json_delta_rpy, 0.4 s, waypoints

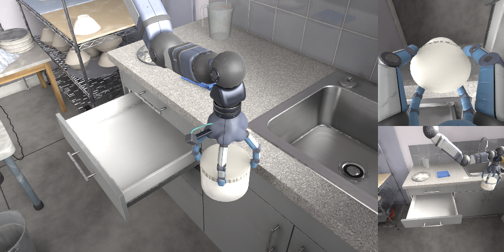R 112 -504 990, 0 0 -100, 53 85 0, 119, tips 0 -69 147, 67 0 147, 1 66 146, -66 -1 147. Base. Camera -130 -999 1555, 23 74 -64, 94 -34 -5

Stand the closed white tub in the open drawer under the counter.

{"arm": {"position": {"x": -53.6, "y": 115.8, "z": -82.3}, "rotation": {"roll": -0.2, "pitch": 0.3, "yaw": -4.1}, "grip": 0.69, "thumb": {"thumb_x": 0.0, "thumb_y": 32.4, "thumb_z": -2.0}, "index": {"index_x": -51.0, "index_y": -0.8, "index_z": -9.0}, "middle": {"middle_x": -0.1, "middle_y": -50.9, "middle_z": -9.0}, "ring": {"ring_x": 49.8, "ring_y": 0.4, "ring_z": -8.7}}, "base": {"forward": 0.0, "left": -0.2, "turn_left": 0.0}}
